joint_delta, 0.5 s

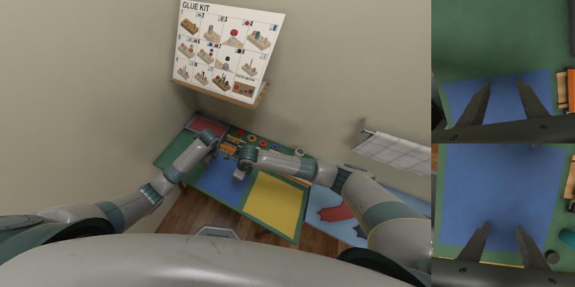R joints 45 29 -83 112 43 -85 13, 456 -77 44, 9 6 -99, 92 -39 6, 53. L joints 22 9 -39 100 17 -109 109, 523 79 45, 8 3 -100, 92 -39 6, 53. Torso joints 854. Base. Head 6 54. Camera 128 6 799, 58 6 -81, 10 -100 0

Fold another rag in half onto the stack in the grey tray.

R479527490487515546480503 L493481476455494510513500 B500500500
